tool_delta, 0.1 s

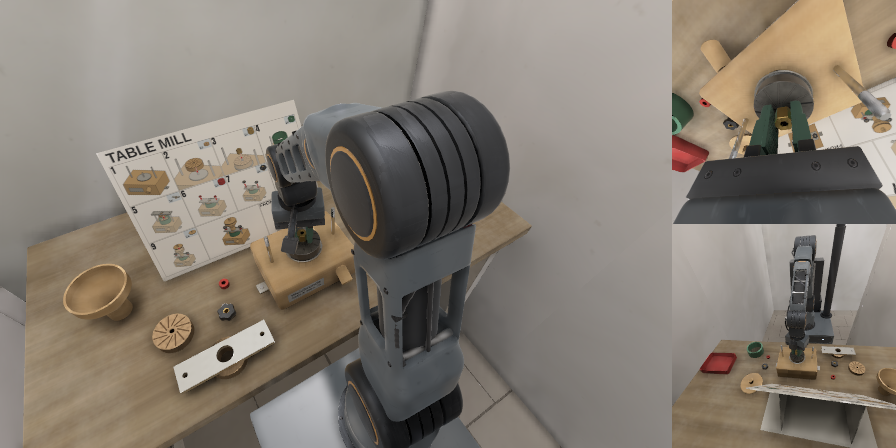R -71 533 428, 0 100 0, -99 0 -12, 19. Base. Camera 662, 0 76 65, 100 0 0

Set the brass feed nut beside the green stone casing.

R500500489500500500481
